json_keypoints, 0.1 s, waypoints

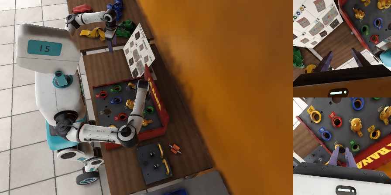R 469 -122 229, 0 0 -100, 72 70 0, 25. L 400 370 329, 0 1 -100, -50 -87 0, 80. Base. Camera 228 -768 1400, 21 52 -83, 95 -30 6
{"right": {"points": [468.5, -122.4, 349.4, 452.6, -137.8, 229.4, 484.7, -106.6, 229.5]}, "left": {"points": [399.9, 369.8, 448.8, 374.9, 327.2, 328.6, 425.0, 413.7, 329.0]}, "base": [0.0, 0.0, 0.000]}

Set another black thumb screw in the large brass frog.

{"right": {"points": [477.8, -81.4, 349.4, 475.8, -90.3, 229.3, 480.6, -70.9, 229.4]}, "left": {"points": [400.1, 370.1, 448.5, 375.1, 327.2, 328.3, 424.9, 413.9, 328.6]}}
